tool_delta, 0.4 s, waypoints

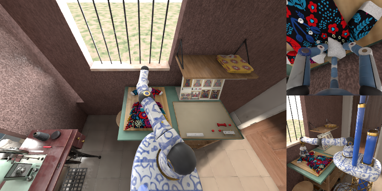R 8 757 695, -2 100 6, -53 -6 84, 44, tips 0 -28 147, 29 17 146, -25 14 147. Base. Head 0 52. Camera 829, 0 78 62, 100 0 0

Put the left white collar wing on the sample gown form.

R500500507500501501485t500502499i497497500m503498499 B500500500 E501500
